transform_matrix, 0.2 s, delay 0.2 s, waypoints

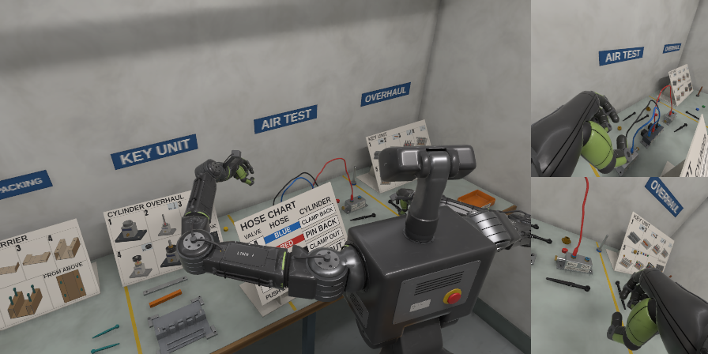R 518 -334 147, 29 1 -96, 90 -34 27, 12, tips 17 28 106, 17 66 108, 6 44 74, -10 40 66, -22 39 59. L 572 261 394, 1 -68 -73, -96 19 -20, 12, tips 17 -28 106, 17 -66 108, 7 -43 74, -10 -41 66, -22 -39 60. Base. Camera -481 481 1055, 83 -21 -52, -27 -96 -5
right matrix: 0.323 0.900 0.293 0.518 0.941 -0.339 0.006 -0.334 0.105 0.274 -0.956 0.147; gripper: 0.012; thumb: 0.017 0.028 0.106; index: 0.017 0.066 0.108; middle: 0.006 0.044 0.074; ring: -0.010 0.040 0.066; little: -0.022 0.039 0.059
left matrix: -0.276 -0.961 0.011 0.572 -0.703 0.194 -0.684 0.261 0.655 -0.197 -0.729 0.394; gripper: 0.012; thumb: 0.017 -0.028 0.106; index: 0.017 -0.066 0.108; middle: 0.007 -0.043 0.074; ring: -0.010 -0.041 0.066; little: -0.022 -0.039 0.060
base: 0.000 0.000 0.000

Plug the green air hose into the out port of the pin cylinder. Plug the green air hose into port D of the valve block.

right matrix: 0.322 0.900 0.293 0.518 0.941 -0.339 0.007 -0.335 0.106 0.273 -0.956 0.147; gripper: 0.013; thumb: 0.018 0.027 0.106; index: 0.017 0.067 0.108; middle: 0.006 0.044 0.073; ring: -0.010 0.040 0.065
left matrix: -0.276 -0.961 0.010 0.572 -0.703 0.194 -0.684 0.261 0.655 -0.196 -0.730 0.394; little: -0.021 -0.039 0.058
base: -0.006 -0.056 0.022
